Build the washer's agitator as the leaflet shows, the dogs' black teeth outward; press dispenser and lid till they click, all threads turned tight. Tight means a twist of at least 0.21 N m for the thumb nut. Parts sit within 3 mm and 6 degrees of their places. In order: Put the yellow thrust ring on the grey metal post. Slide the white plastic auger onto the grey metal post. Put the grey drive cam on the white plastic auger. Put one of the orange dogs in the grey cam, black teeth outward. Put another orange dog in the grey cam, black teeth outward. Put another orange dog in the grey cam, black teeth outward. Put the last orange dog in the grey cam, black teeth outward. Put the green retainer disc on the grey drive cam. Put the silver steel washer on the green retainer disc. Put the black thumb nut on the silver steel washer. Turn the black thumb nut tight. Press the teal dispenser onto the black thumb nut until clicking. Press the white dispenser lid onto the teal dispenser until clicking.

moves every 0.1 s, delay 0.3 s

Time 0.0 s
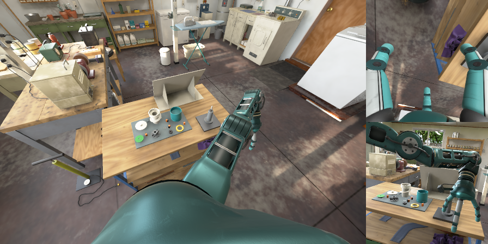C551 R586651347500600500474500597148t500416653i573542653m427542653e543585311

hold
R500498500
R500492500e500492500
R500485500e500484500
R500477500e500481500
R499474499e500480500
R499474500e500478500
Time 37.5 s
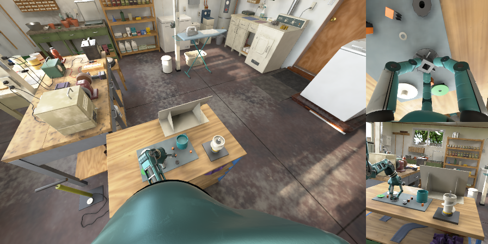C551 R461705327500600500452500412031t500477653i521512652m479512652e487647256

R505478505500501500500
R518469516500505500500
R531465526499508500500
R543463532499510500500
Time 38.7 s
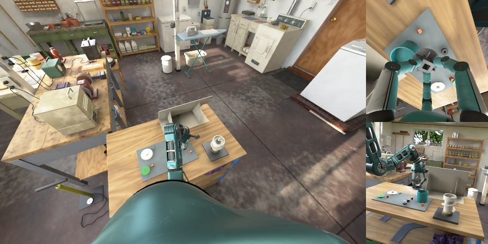C551 R500676348498600499430498429031t500477652i521512652m479512652e492643274

R569482509500513499500
R568485506500513499500
R565488505501513499500
R555493503501512499500
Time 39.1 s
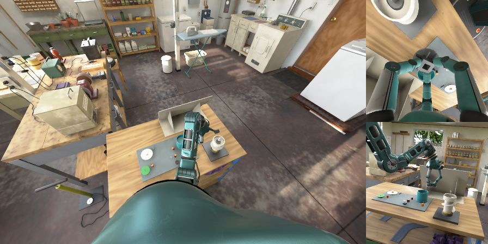C551 R527666354498600499418498443031t500477652i521512652m479512652e501638284

R545497502500510499500
R530499500500507499500
R519499500500505499500
R508500500
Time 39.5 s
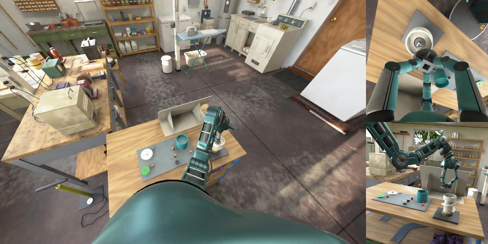C551 R552662355498600500409499458031t500477652i521512652m479512652e513631292

R503500501
R500500500501500499500
hold
hold
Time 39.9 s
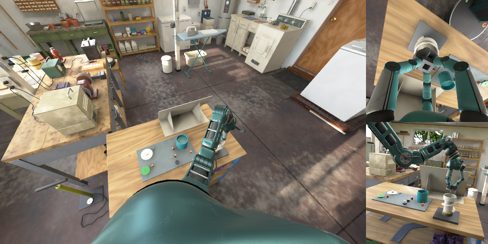C551 R559662355499600499407499463031t500477652i521512652m479512652e518629294

hold
R499507500499498502500
R499514500498497504500
R500519500498497503500i488492494m513492494
R500518500i488492494m513492494
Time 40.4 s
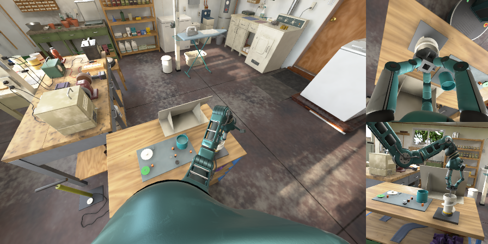C551 R560662355500600500407500463031t500477652i521512652m479512652e518629293

R500516500i488492494m513492494
R500512500i488491494m513492494
R499511500i488491494m513492494
R499512499i488491494m513492494
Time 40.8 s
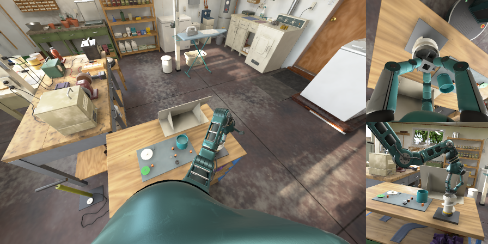C551 R559669355496600498408496460031t500477652i521512652m479512652e518629292

R500513499i488491494m512492494
R501513500i488491495m512492494
R501507501i488491495m512492494
Ri488491494m512492494
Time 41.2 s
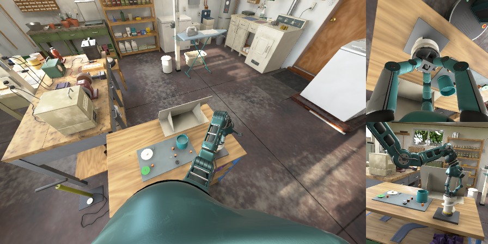C551 R559673356496600498408496460031t500477652i521512652m479512652e518630292

Ri488491494m512492494
Ri488491494m512492494
Ri488491494m512492494
Ri488491494m512491494
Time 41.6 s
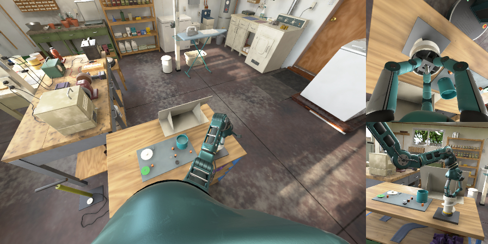C551 R559676355496600498408496460031t500477652i521512652m479512652e517631291

Rt500505498i494495497m506496497
Rt500501500i499500500m501500500
Rt500499500i501500500m499500500
Rt500498500i501501500m499501500
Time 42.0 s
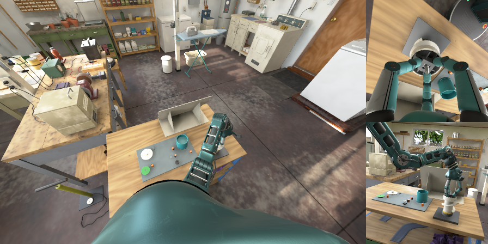C551 R559676355496600498408496460031t500477652i521512652m479512652e517631291

Rt500498500i502501500m498501500
Rt500497500i502501500m498501500
Rt500497500i503502500m497502500
Rt500497500i502501500
Rt500497500
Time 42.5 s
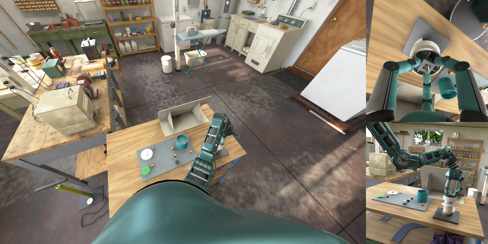C551 R559676355496600498408496460036t500475652i524514653m477513653e517631291

hold
R500495500
R500486500
R500480500
R500482500
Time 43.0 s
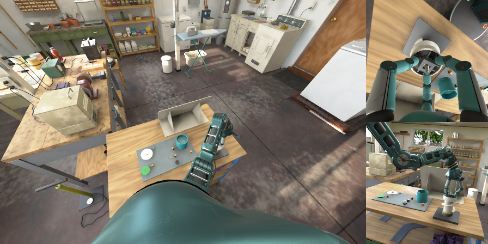C551 R559676355496600498408496460043t500470652i526515653m474515653e517631291

R499489500
R499495500
hold
hold
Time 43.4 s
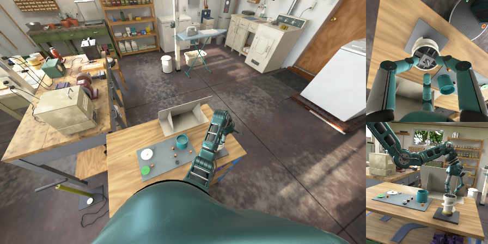C551 R559669355496600498408496460043t500470652i526515653m474515653e518630292

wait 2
R492495500500497500500t500505500i496498500m504497500
R482490500500493501500
R466486500500488501500t500501499i498499499m502499499
R454484499500483501500t500505498i493496497m507496497
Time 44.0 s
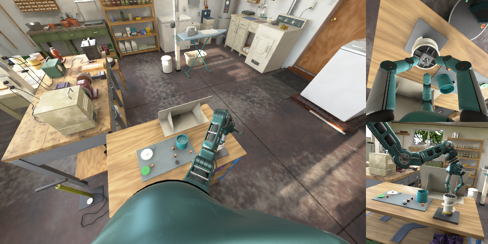C551 R559669355496600498408496460043t500470652i526515653m474515653e518629292

R442486498500477500500t500502500i497498499m503498499
R436492497500472500500t500506499i493496498m507496498
R433501497500470500500t500508497i490494496m510494496
R434510499500469499500t500498501i503502502m497502502
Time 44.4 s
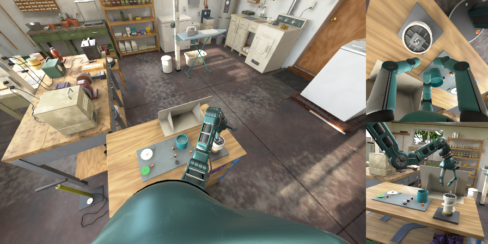C551 R544663355496600498418496443031t500476651i520512651m480512651e513632291

R435520501500470499500
R438528503501472499500
R442536502501475500500
R446540501502478500500
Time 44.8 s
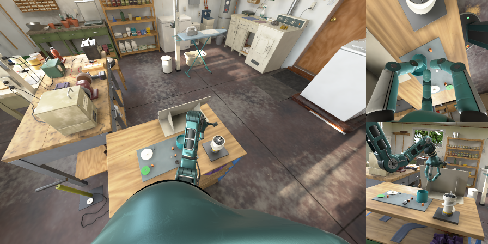C551 R517664355499600497449497414022t500479651i516509650m484509650e502637285

R450542498502481501500
R456542496502484502500
R466540496501489502500
R477536496501492501500
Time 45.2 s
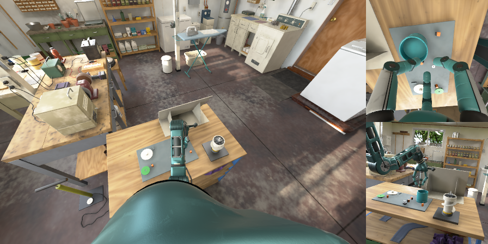C551 R494679356502600498481499402032t500476652i521512653m479512653e494641278

R488528498501496501500
R496520499
R499511500
R500505500
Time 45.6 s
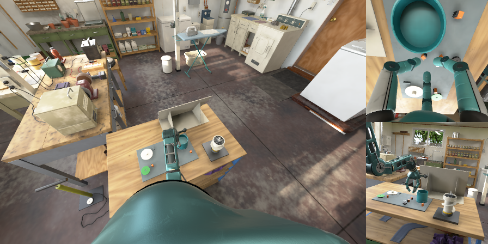C551 R481694354501600499497499400033t500475652i521512653m479512653e490643272

hold
hold
hold
hold
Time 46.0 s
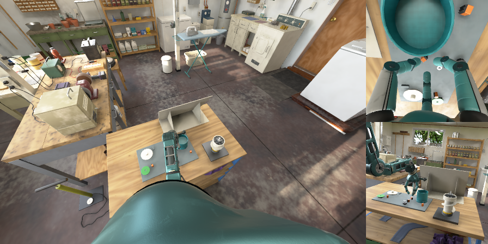C551 R480698354500600500497500400033t500475652i521512653m479512653e490644271

hold
Rt500499500i497498501m503498501
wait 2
Ri496498500m504498500
Ri496497499m504497499
Ri495497499m505497499
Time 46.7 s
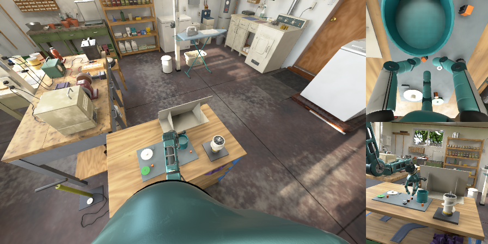C551 R481698354500600500497500400030t500475652i519511654m481511654e490644271

Ri495497499m504497499
Ri497498499
hold
hold
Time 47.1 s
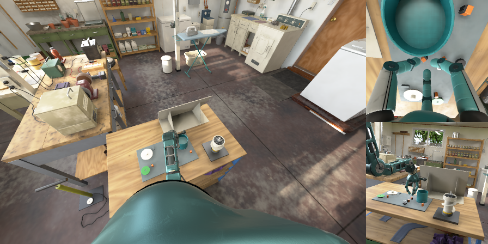C551 R481698354500600500497500400023t500475652i515508653m486508653e490644271

R500508499
R501515498
R501519498
R500517500
R500512500
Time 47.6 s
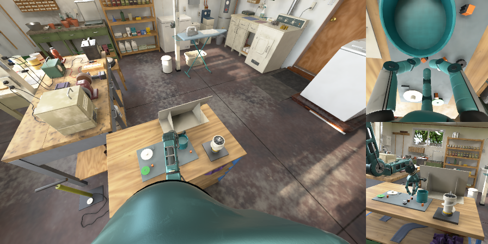C551 R481700354500600500497500400019t500475652i512507652m488507653e490644271

R500506500
hold
R500500500
hold
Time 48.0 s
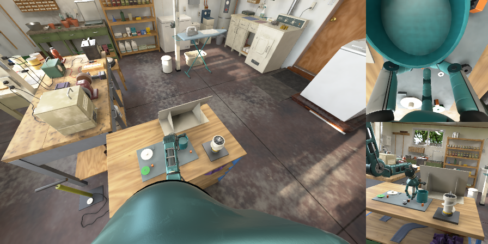C551 R481706354500600500497500400019t500475652i512507652m488507653e490644271

hold
Rt500501500i509505500m491505500
R500498500
R500491500
R500484500
R500481500
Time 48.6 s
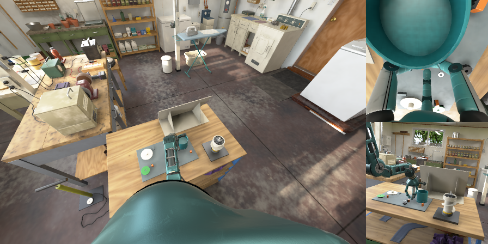C551 R481706354500600500497500400024t500475652i516509652m484509652e490644271

R500484500
R500490500
R500495500
hold
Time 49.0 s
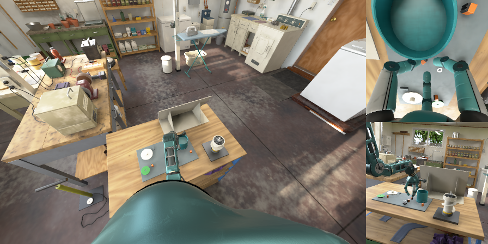C551 R481700354500600500497500400032t500476652i521512652m479512653e490644271

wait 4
Rt500499500i497498501m503498501
hold
hold
Ri497498500m504498500
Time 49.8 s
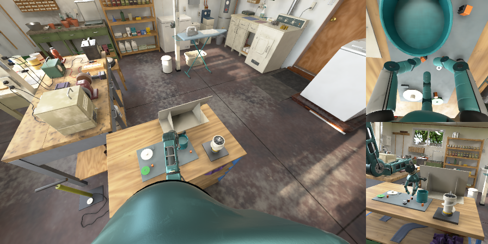C551 R481698354500600500497500400032t500476652i521512652m479512653e490644271

Ri496498500m504498500
Ri496498500m504497499
Ri496498499m505497499
Ri497498499m503498499
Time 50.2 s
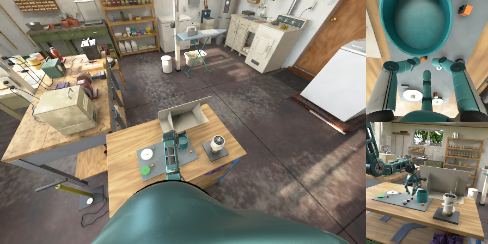C551 R481698354500600500497500400027t500475652i517510653m483510654e490644271

hold
hold
R500508500
R500515500500501500500
R500519499
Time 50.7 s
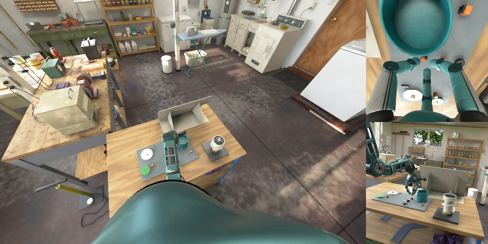C551 R481698354500600500497500400020t500475652i513508653m487507653e490644271

R500517500500501500500
R500512500
R500505500
hold
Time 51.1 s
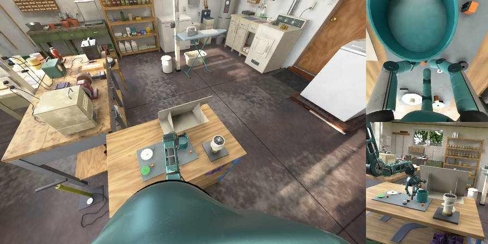C551 R481703354500600500496500400020t500475652i513507652m487507653e490644271

hold
Rt500501500i509505500m491505500
R500499500
R500491500
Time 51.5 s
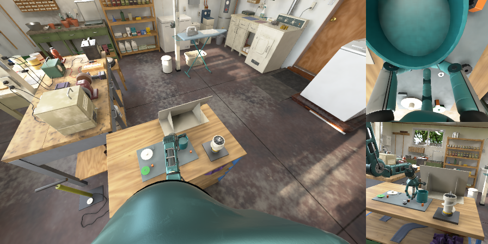C551 R481706353500600500495500400020t500475652i513507652m487507653e490644271

R500483500
R500481500
R500484500
R500490500
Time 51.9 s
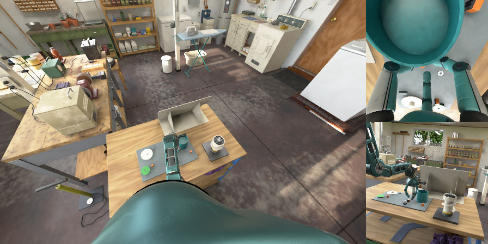C551 R481704353500600500495500400032t500476652i521512652m479512653e490644271

hold
R500499500
hold
hold
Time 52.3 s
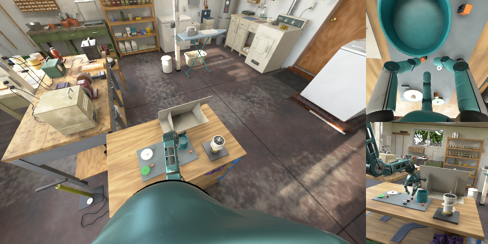C551 R481698354500600500495500400033t500476652i522512652m479512653e490644271

hold
hold
Rt500499500i497498501m503498501
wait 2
Ri497498500m504498500
Ri496498500m504498500
Rm504497499
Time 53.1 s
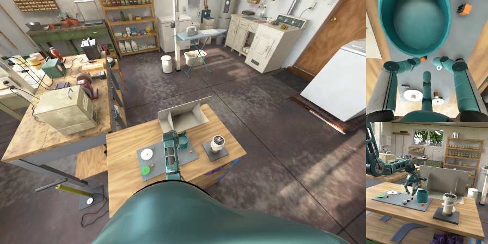C551 R481698354500600500495500400031t500475652i520511653m480511653e490644271

Ri496497499m505497499
Ri496498499
hold
hold
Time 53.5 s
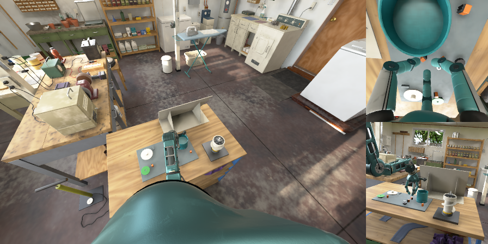C551 R481698354500600500495500400025t500475652i516509654m484509653e490644271

R499508500
R499515500500499500500
R500519500
R500517500
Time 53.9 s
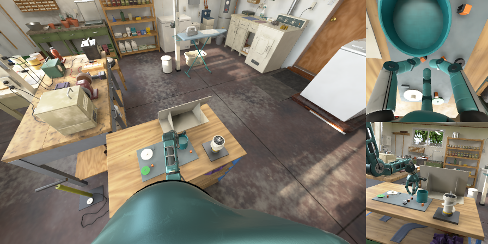C551 R481698354500600500495500400019t500475652i513507653m488507653e490644271

R500512500
hold
R500501500
hold
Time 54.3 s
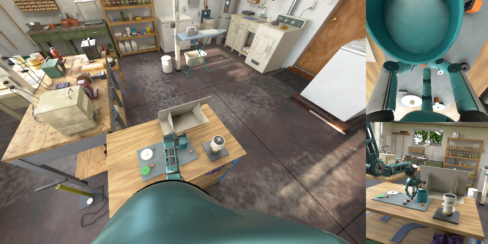C551 R481705354500600500496500400019t500475652i512507653m488507653e490644271

hold
Rt500501500i509505500m491505500
R500499500
R500491500m492505500
R500483500
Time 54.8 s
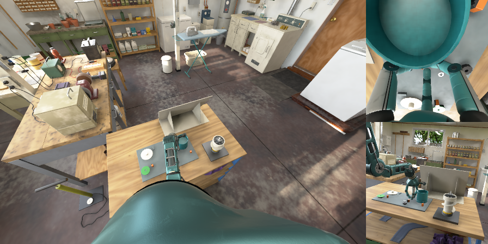C551 R481706354500600500496500400019t500475652i513507653m488507653e490644271

R500481500
R500484500
R500490500
R500495500
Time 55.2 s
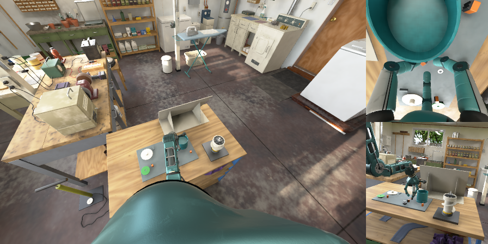C551 R481702354500600500496500400032t500476652i521512653m479512653e490644271

hold
R500500500
hold
hold
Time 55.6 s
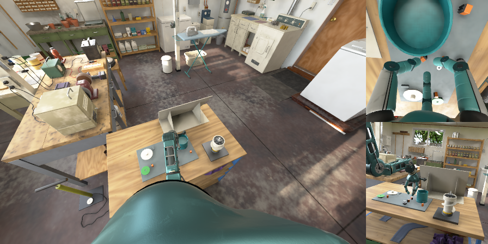C551 R481698354500600500496500400032t500476652i521512653m479512653e490644271

hold
Rt500499500i497498500m503498500
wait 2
Ri497498500m503498500
Ri497498500m503498500
hold
Ri497498500m503498500
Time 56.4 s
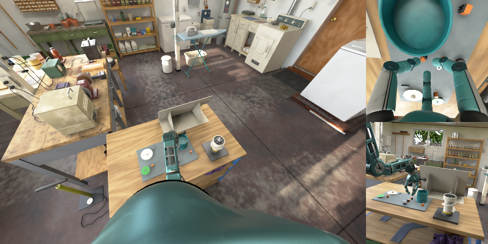C551 R481698354500600500496500400029t500475652i519511653m481511653e490644271

Ri497498500m504498500
Ri496498500
hold
hold
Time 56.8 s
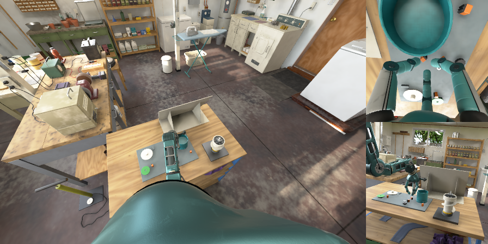C551 R481698354500600500496500400024t500475652i516509653m484509653e490644271

hold
R500507500
R500515500500501500500
R500519500
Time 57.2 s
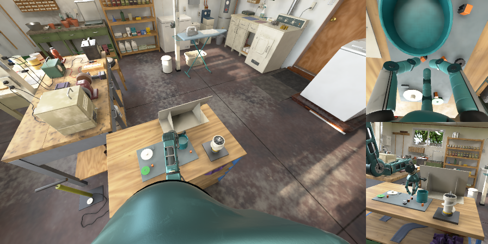C551 R481698354500600500496500400019t500475652i512507653m488507653e490644271

R500517500
R500511500
R500506500
hold
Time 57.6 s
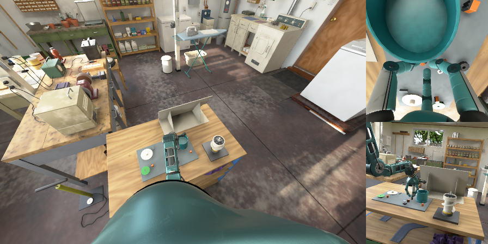C551 R481704354500600500495500400019t500475652i512507653m488507653e490644271

hold
hold
Rt500501500i510505500m491505500
R500498500
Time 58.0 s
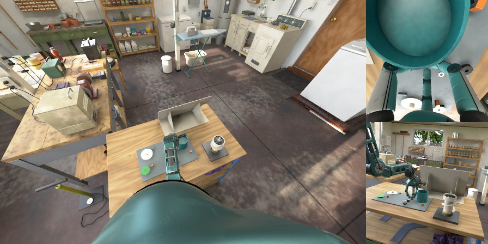C551 R481706354500600500495500400019t500475652i512507653m488507653e490644271

R500491500
R500483499
R500481499
R500484500
R500490500
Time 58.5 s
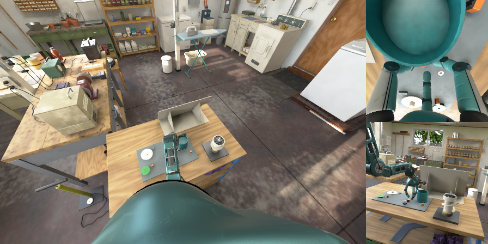C551 R481704354500600500495500400031t500476652i521512653m480512653e490644271

hold
R500499500
hold
hold
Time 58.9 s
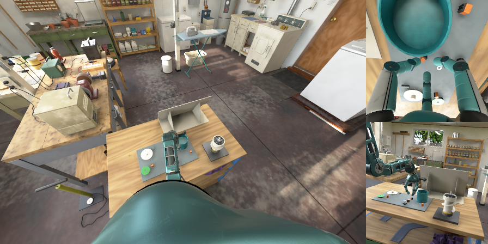C551 R481698354500600500495500400033t500476652i521512653m479512653e490644271

hold
hold
Rt500499500i497498500m503498500
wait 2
Ri497498500m503498500
Ri497498500m503498500
hold
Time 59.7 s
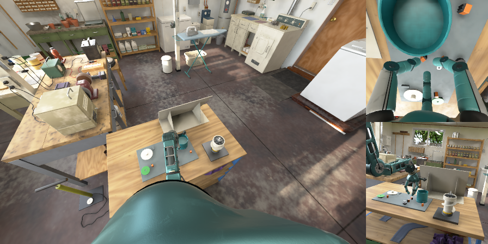C551 R481698354500600500495500400030t500475652i520511653m481511653e490644271

Ri497498500m503498500
Ri497498500m504498500
Ri496498500
hold
